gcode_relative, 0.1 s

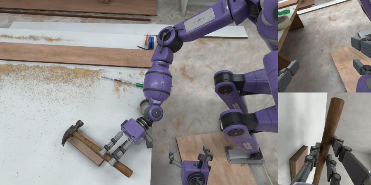R 713 289 396, 64 75 -15, 10 10 99, 23. L 395 215 314, 3 -83 -56, -100 -3 -2, 128. Camera 586 551 1194, 4 -59 -81, -100 -7 1

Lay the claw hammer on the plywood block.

T1 G91 G1 X0.0 Y0.6 Z-6.0 A-0.5 B0.4 C-0.1 S0.4
T2 G91 G1 X0.0 Y0.1 Z0.0
